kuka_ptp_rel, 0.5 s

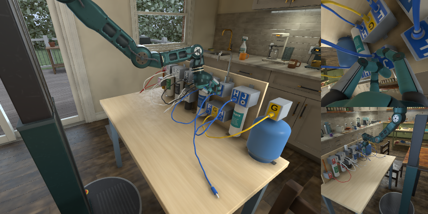R joints 17 39 60 -19 -92 -19, 664 -219 250, 65 -25 -71, 76 23 61, 22, tips 0 29 107, 12 7 152, -12 7 152. Torso joints 838. Base. Camera 7 -735 579, 47 75 -46, 85 -53 0

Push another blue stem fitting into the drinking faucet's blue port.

PTP_REL {A1 -0.06, A2 0.85, A3 -1.65, A4 0.00, A5 0.73, A6 0.31}
GRIP(7.1)
